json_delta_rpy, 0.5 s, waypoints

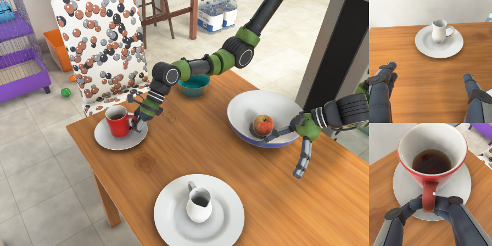R 802 -243 51, 40 -36 -84, -58 -81 7, 0, tips 0 -15 146, 12 -20 112, -12 -9 131. L 561 214 151, 74 -1 -67, -10 -99 -9, 126, tips 0 75 145, 12 -74 147, -12 -74 147. Camera 1133 496 840, -43 -57 -70, -80 60 1

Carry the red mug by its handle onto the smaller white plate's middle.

{"right": {"position": {"x": -0.1, "y": -1.5, "z": -9.1}, "rotation": {"roll": -0.3, "pitch": -2.5, "yaw": 0.1}, "thumb": {"thumb_x": 0.0, "thumb_y": 7.3, "thumb_z": -2.4}, "index": {"index_x": 0.0, "index_y": -1.4, "index_z": -3.0}, "middle": {"middle_x": 0.0, "middle_y": -6.7, "middle_z": -4.7}}, "left": {"position": {"x": -0.3, "y": 0.2, "z": 0.1}}}
